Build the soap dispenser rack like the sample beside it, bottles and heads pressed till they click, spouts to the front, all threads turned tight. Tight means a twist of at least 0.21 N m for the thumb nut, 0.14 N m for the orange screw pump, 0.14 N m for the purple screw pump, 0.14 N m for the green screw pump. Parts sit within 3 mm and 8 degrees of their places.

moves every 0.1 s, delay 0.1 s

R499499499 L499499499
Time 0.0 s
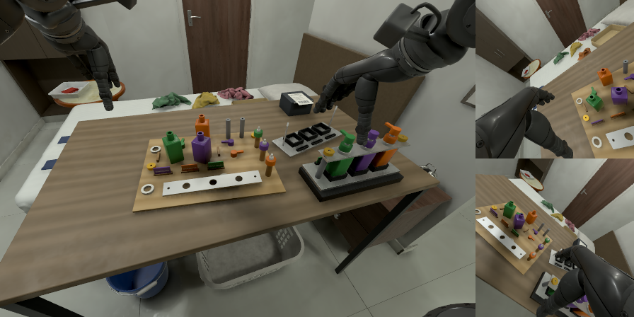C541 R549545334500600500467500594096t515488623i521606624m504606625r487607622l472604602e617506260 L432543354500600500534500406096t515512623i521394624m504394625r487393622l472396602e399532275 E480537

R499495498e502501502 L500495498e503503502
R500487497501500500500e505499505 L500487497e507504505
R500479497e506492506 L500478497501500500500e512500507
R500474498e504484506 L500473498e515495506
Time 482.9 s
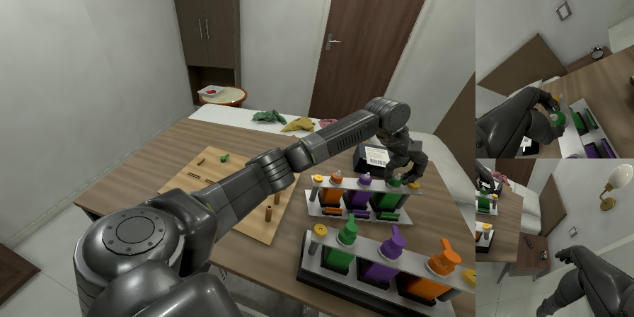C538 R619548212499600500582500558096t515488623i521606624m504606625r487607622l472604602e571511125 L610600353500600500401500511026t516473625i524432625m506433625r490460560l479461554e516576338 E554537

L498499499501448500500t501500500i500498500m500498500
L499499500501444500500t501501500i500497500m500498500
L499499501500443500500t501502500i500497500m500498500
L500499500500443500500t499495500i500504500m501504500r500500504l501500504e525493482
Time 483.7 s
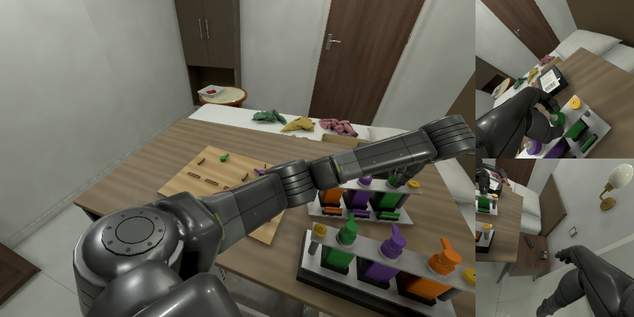C538 R619548212499600500582500558096t515488623i521606624m504606625r487607622l472604602e570511126 L610600352500600500468500405027t514474625i524432626m507432626r490460566l479461560e526577328 E554537

L497499501500553500500t503489497m499505498r500500497l500500497
L498499501500557500500
L499499500500558500500t499491498i500504499r500500497l501500497
L499498500500557500500t498491498r500500497
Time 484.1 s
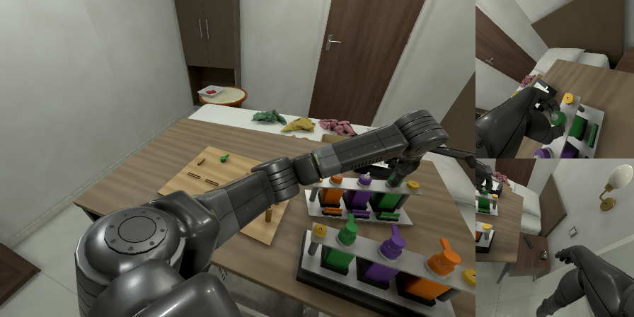C538 R619548213500600500582500558096t515488623i521606624m504606625r487607622l472604602e571511126 L610600352499600500422499438026t517473625i524432626m506433626r490460563l479460557e517580336 E554537

L499498500499556499500l500500498
L499498500499549499500t499493498i499503499m500503498r500500498l500500498e506482503
L499498500499515499500t500497500i500501500m500501500r500500501l501500500
L499498500500477499500t501500500i500499500m500499500l500500501
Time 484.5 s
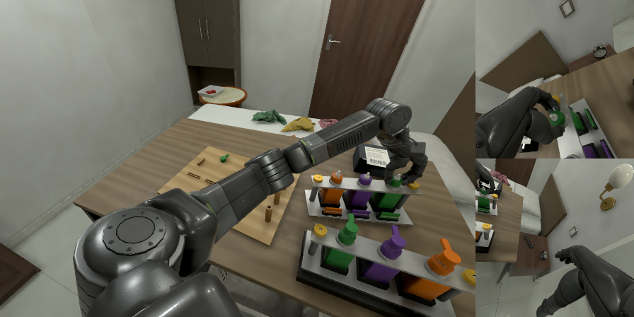C538 R619548212499600500582500558096t515488623i521606624m504606625r487607622l472604602e571511125 L610600352499600500400499510026t516473625i524432625m506432626r490460560l479460555e515576339 E554537

L499498500500453500500t501501500i500498500m500499500
L499499500500445500500t501501500i500497500m500498500l500500501e504511493
L499499500501442500500t501502500i500497500m500498500
L500500500501442500500t499497499i500501500m501502499r500500504l500501504
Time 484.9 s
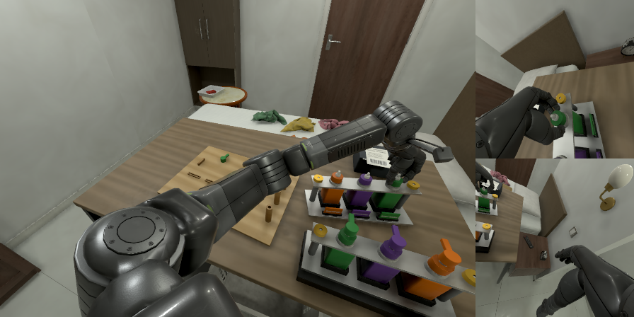C538 R619548212500600500582500558096t515488623i521606624m504606625r487607622l472604602e571511126 L610600353499600499408499461030t516475625i524430625m506431626r490460562l479460556e514578339 E554537

L500498500501443500500t499493499i500505500m501506499
L499499500500444500500t499499500l500500503
L499499500501475500500i500505500m499500500
L499499500501518501500t502495499i499501499m500502499
